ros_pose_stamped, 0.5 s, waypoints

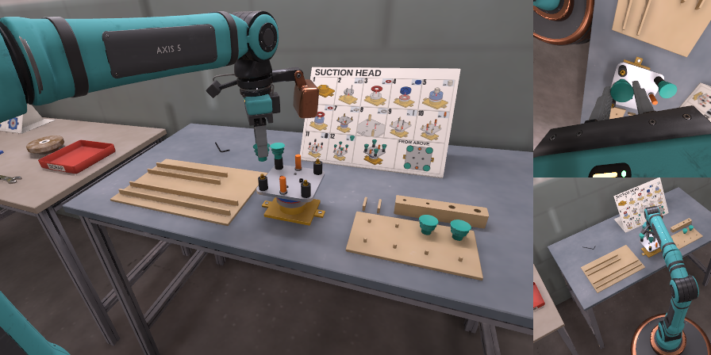R 558 -54 1018, 0 0 -100, 73 69 0, 36. Camera 60 -453 1315, 68 53 -51, 58 -81 -8
pose: {position: {x: 0.5583, y: -0.0537, z: 1.0178}, orientation: {x: 0.395, y: 0.919, z: -0.002, w: 0.001}}
gripper: {position: 0.0359}

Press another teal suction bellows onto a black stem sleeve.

pose: {position: {x: 0.5564, y: -0.0477, z: 0.9883}, orientation: {x: 0.396, y: 0.918, z: 0.000, w: -0.001}}
gripper: {position: 0.0005}
